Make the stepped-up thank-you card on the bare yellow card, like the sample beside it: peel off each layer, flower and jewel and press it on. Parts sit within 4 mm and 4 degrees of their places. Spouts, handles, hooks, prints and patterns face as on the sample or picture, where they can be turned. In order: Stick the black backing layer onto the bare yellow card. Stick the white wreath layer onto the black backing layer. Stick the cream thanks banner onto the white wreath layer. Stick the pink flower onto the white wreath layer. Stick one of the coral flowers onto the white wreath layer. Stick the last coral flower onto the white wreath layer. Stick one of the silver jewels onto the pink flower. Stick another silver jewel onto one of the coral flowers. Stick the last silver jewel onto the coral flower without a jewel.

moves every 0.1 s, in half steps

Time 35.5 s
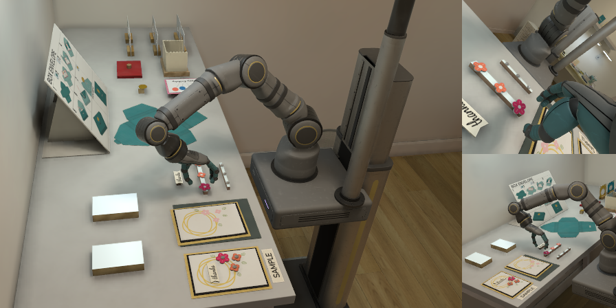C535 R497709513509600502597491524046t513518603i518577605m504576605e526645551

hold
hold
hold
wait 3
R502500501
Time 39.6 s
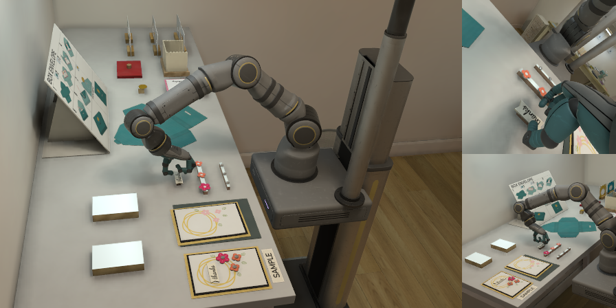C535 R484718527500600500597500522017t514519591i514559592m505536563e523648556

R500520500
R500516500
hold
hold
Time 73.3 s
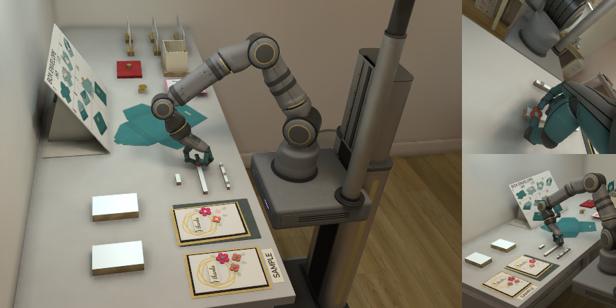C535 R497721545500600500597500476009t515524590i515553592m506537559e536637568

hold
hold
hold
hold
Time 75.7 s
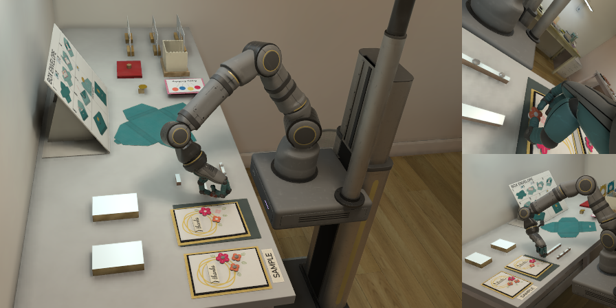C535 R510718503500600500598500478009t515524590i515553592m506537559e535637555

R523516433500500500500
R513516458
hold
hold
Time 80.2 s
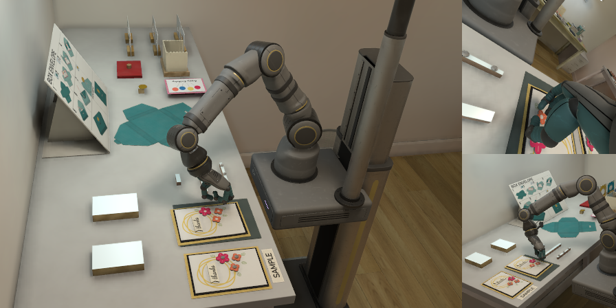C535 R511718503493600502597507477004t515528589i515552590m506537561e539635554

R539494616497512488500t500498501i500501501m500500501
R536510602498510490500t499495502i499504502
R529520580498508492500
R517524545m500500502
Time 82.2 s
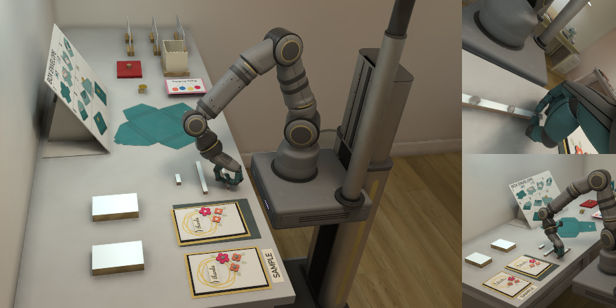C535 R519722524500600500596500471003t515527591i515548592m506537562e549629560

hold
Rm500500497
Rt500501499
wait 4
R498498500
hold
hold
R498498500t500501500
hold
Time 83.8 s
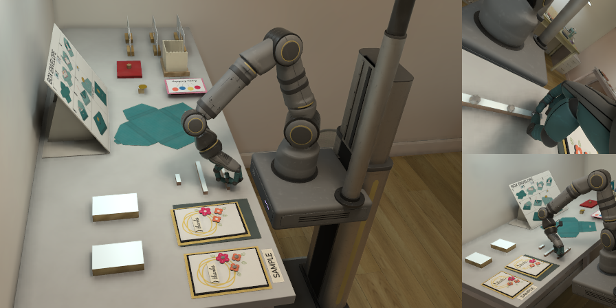C535 R519721524500600500596500470000t515529590i516547591m506537558e549629560

Ri500498500
hold
R498498500
Rt500502499
hold
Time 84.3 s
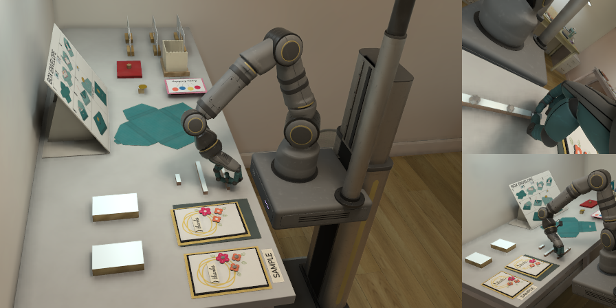C535 R519721524500600500596500470000t514529590i515546592m506537558e549629560

Ri500497499
hold
hold
hold
R500496500
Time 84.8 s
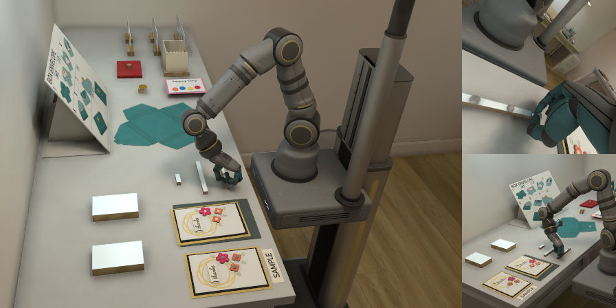C535 R519721524500600500596500470000t514529590i516546592m506537558e549629560

R500486498
R496476491
R482472465500498500500t500502500
R466476434500496500500
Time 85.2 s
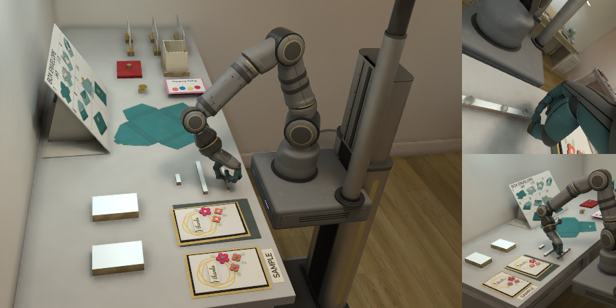C535 R519718523500600500596500470000t515530589i516544591m506537558e549629560

R462486425t500504501i500498500m499500504
R474494451t500504501
Rt500504501
R500498498t501500500i500499500
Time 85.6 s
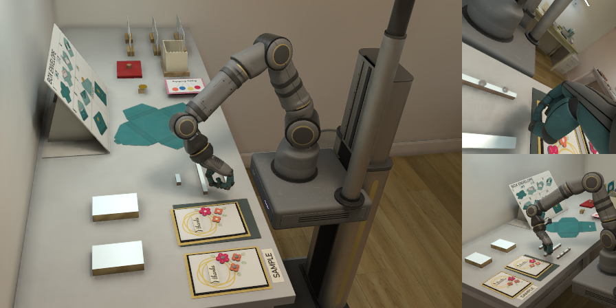C535 R513716512500600500596500472000t514534591i516543592m505536561e542632558

Rt501502499i501497499m501500500
Rm500500498
hold
R501500504i500498499m500500498
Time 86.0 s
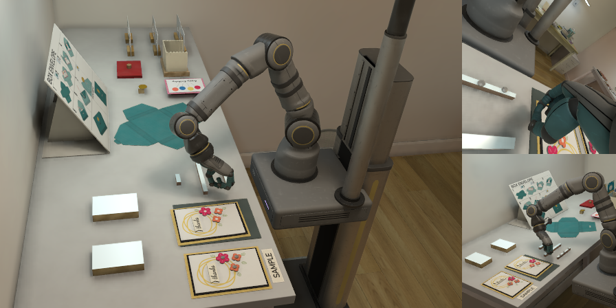C535 R513716512500600500596500472000t515533591i517543592m505536560e542632558

R505500513t500499499i499502499m501500500
R511502528500498500500t500494500i499508500m500500502
R520506553500496500500t500492500i499511500
R528510567i499509500
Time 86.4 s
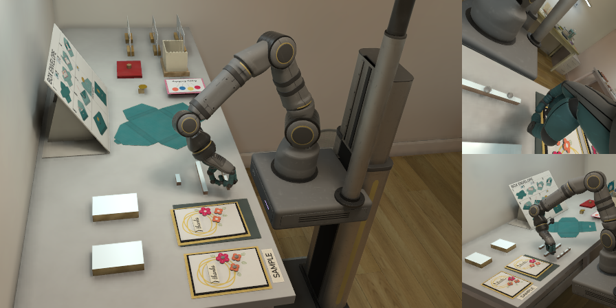C535 R515716516500600500596500473001t515529591i516549591m505536561e545631559

R528516565500496498500m500500501
R522522550i499502500
R511522528
R503518512
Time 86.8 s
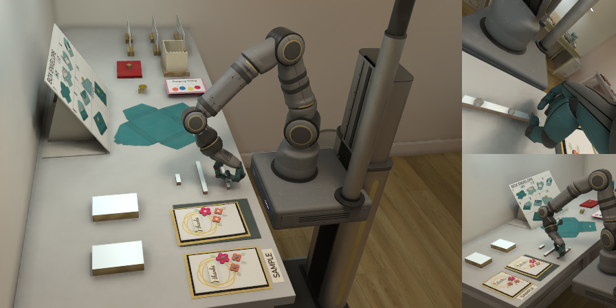C535 R520720526500600499597500475007t515526591i515554591m505536562e550629560

R499510502
hold
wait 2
Rt500505500i501496500
Rt500506500i501495500
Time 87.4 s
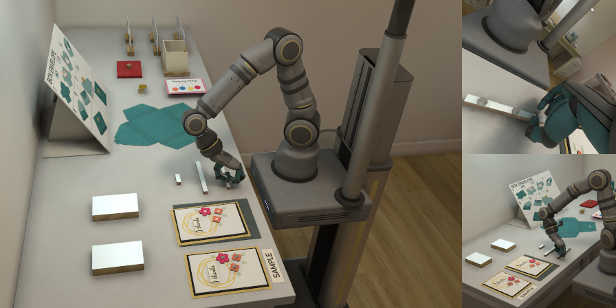C535 R520721526500600500597500475006t515526591i515553592m505536562e549629560

hold
Ri500495500
Ri500495500
Rt500498500i500499500
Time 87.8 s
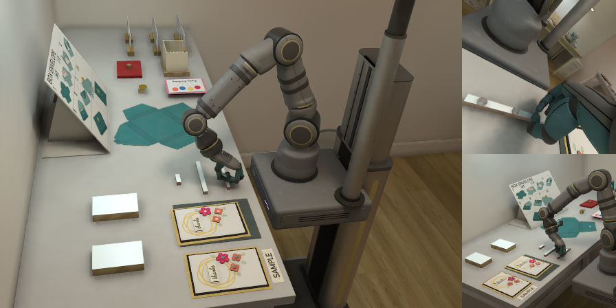C535 R520721526500600500597500475000t515530591i515548592m505536562e549629560

Rt500499499i500499499m500500499
R498500500m500500498
Rt500502499i500498499
Rm500500498
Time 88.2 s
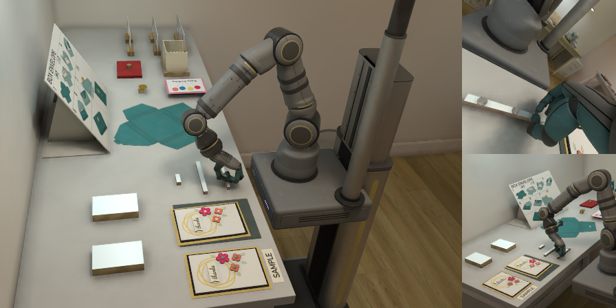C535 R519721526500600500597500475000t515530590i515548591m505536561e549629560

hold
hold
hold
R498496500
R498486499500498500500
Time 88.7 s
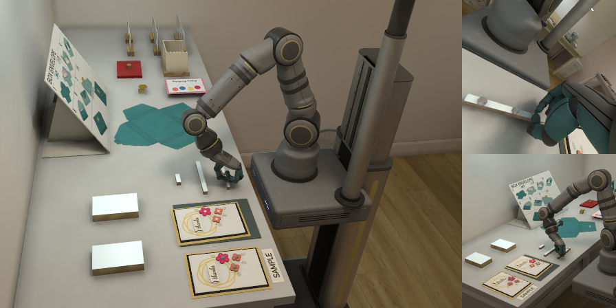C535 R519721526500600500597500475000t515530590i515548592m505536559e549629560

R493476489
R483472461500496500500
R467476428500494500500
R453484402500492500500
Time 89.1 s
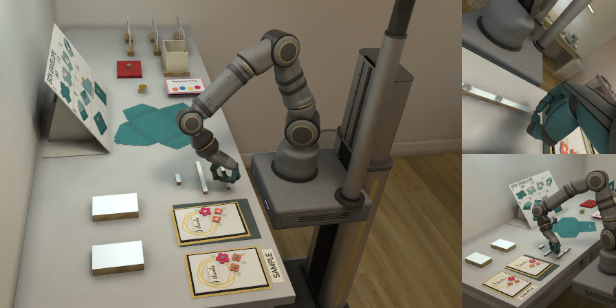C535 R516716518500600500598500478000t515530590i515548592m505536559e547630559

R448492391500492500500
R448504391500492500500
R452512398500492500500
R464518424498494500500
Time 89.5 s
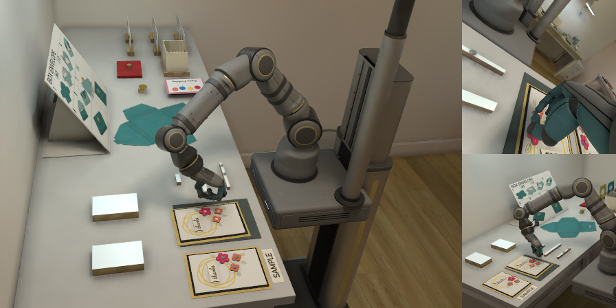C535 R507717498501600501599499483000t515530590i515548592m505536559e532640553

R479518452
R489512480
hold
R498502500
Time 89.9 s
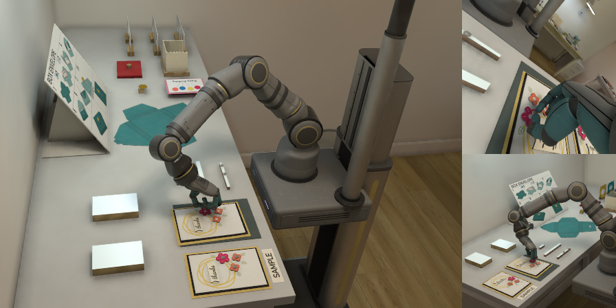C535 R505719494500600500599500484000t515530590i515548592m505536559e527644549

hold
hold
R499504502
R498510500
R498516500
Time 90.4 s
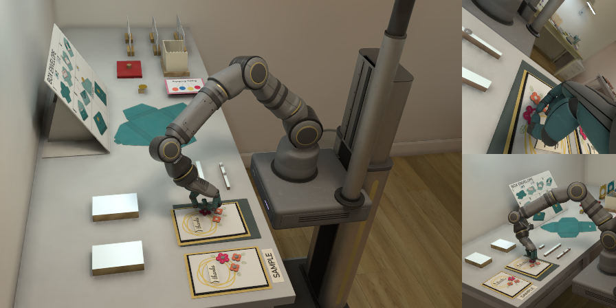C535 R504721494500600500599500484000t515530590i515548592m505536559e527645549

R500514500
R500508502
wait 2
Rt500501500i500499500
Rt501500500i500499500
Rt500499500i500501500
Rt500498500i500502500
Rt500497500i500503500
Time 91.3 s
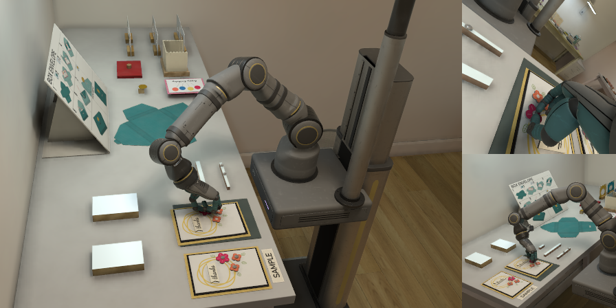C535 R504722494500600500599500484000t515529591i515548591m505536559e526645549

Rt500497500i499504500
Rt500497500
Ri499503500
hold
hold
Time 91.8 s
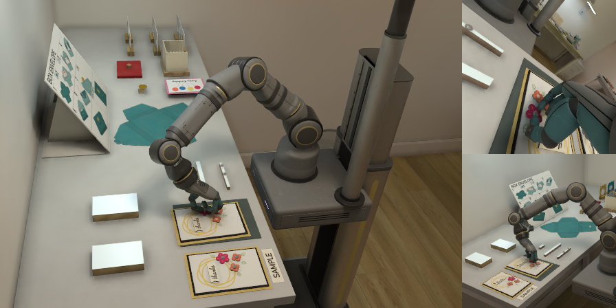C535 R504722494500600500599500484006t515526590i515552591m505536559e526645549

R499496502
R499486502
R494482501501500504500t500501500m500500501
R488484503502500510500m500500502
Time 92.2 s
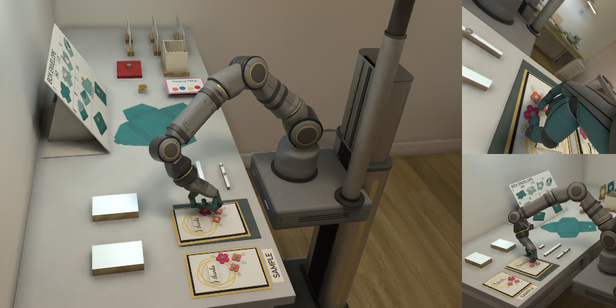C535 R504720494499600500599501484006t515526590i515553591m505536560e527645549

R482494504503500514500
R483504506501500512500m500500502
R489510505500500508500
R495514503
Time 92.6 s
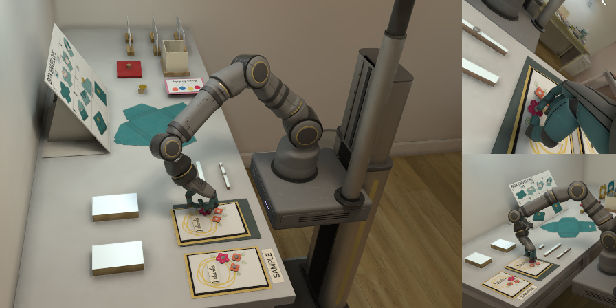C535 R501721495492600501598508484005t515526590i515553591m505536562e528644549

R498512500500500502500
Ri500500501
hold
hold
R497494505t500498500i499503503
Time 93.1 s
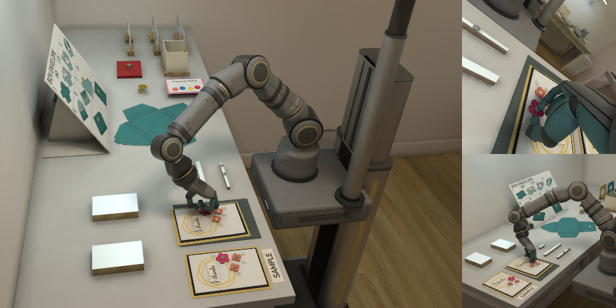C535 R501721494492600501598508484005t515527590i515551590m505536562e528644549

R500484510i499504503
R511478537500502498500i499504503
R525476564499502496500i500501500
R533478591499504494500i500499499
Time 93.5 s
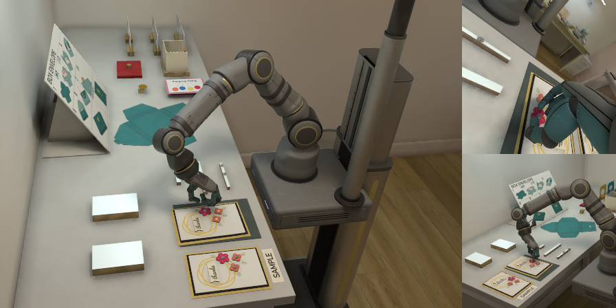C535 R502719498492600501598508483008t515525590i514555593m505536562e531640552

R538482600499504494500
R541490605501506494500
R541498605500506492500
R540508604500506492500
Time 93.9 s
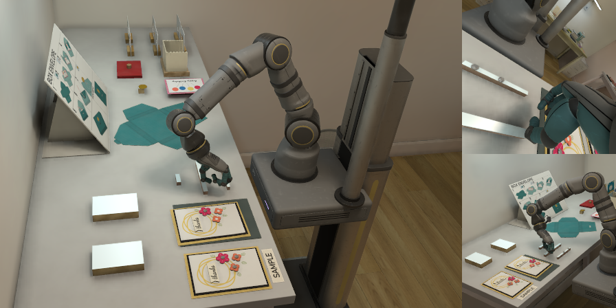C535 R510716518496600500598504480008t515524590i515554592m505536562e543632559

R537512598498504492500
R529516580501504494500
R519518555
R509520529
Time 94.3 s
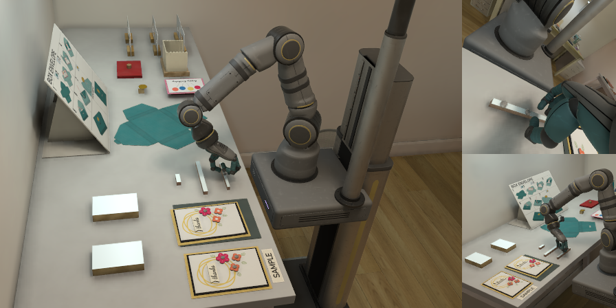C535 R516719533500600500597500477008t515524590i515554592m505536562e550629562

R503518512
R500512502500500500500
hold
hold
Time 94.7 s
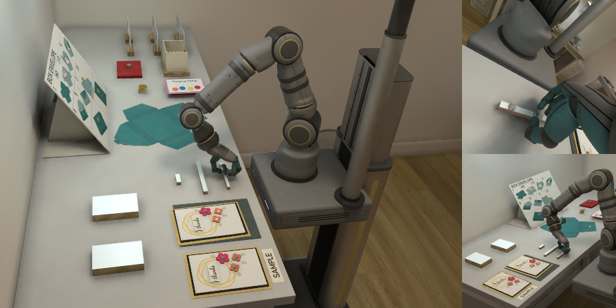C535 R517721535500600500597500477008t515524590i515554592m505536562e549629562

hold
Rt500502500i500497500
Rt500505500i501495500
R498498500i501495500
Ri501495500
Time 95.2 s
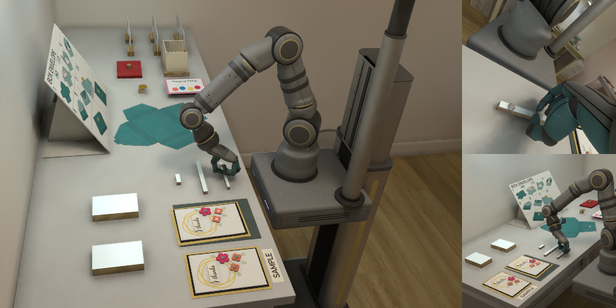C535 R517721534500600500597500477002t515528590i515550592m505536562e549629562

Ri500495500
Ri500495500
R499500502t500502500i500495500
Rt500500499i500498498
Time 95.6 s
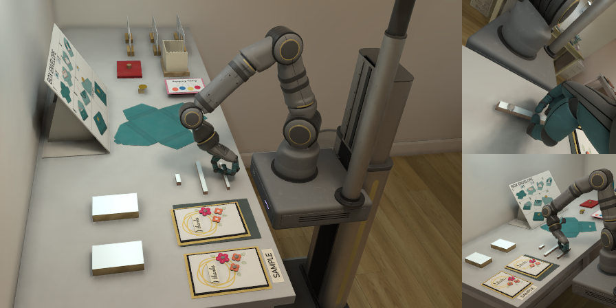C535 R517721534500600500597500477000t514529591i515547593m505536562e549629562

Rm500500498
hold
Rt501503499i501497499m500500497
hold
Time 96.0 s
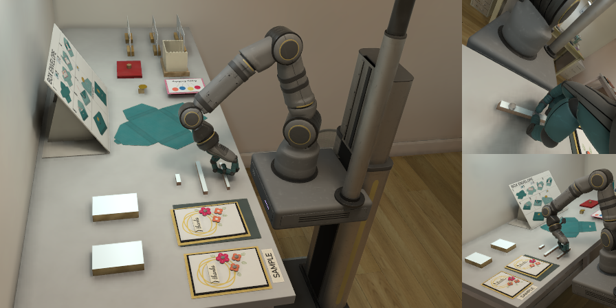C535 R517721535500600500597500477001t515528590i516546591m506536560e549629562

hold
hold
hold
R500496500
R499486496
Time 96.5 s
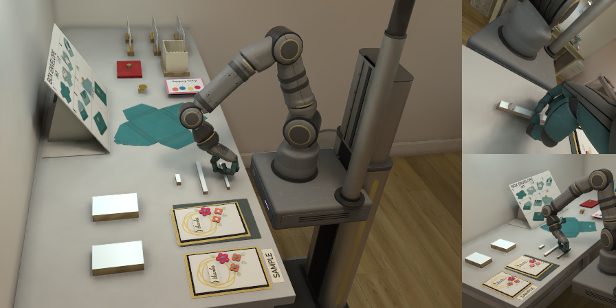C535 R517721535500600500597500477000t515528591i516546592m505536559e549629562

R499476488t500503499i500497499m500501499
R494474456500498500500
R492478420
R489484390500496498500
